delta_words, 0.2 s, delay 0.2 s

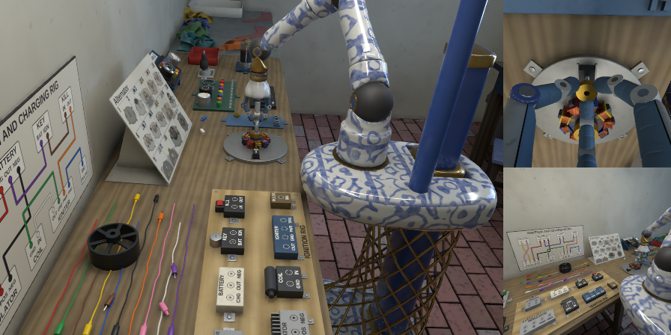R 52 672 1450, 1 100 0, 88 -1 -48, 20, tips 0 -18 145, 15 9 146, -16 8 145. Base. Camera 743, 3 52 86, 100 -5 0

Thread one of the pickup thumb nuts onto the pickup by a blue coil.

R down 9 close 15t500509496i488494494m511493495 B500500500
